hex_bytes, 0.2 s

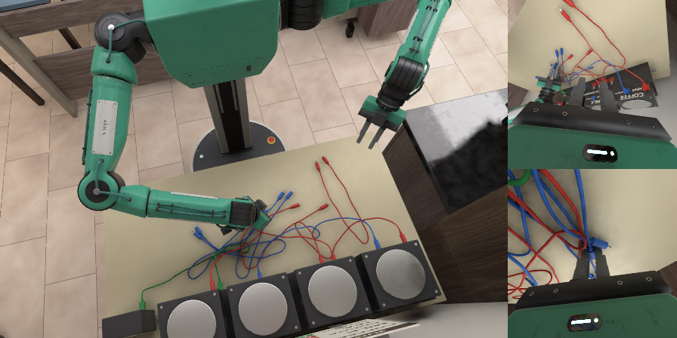R -17 1080 309, 28 92 27, -68 0 73, 11. L 289 838 449, -27 86 -43, 84 0 -54, 26. Base. Camera 1098, -4 91 40, 100 4 0

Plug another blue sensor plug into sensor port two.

8038027F3800800800FF1800800800800800800C43800800800
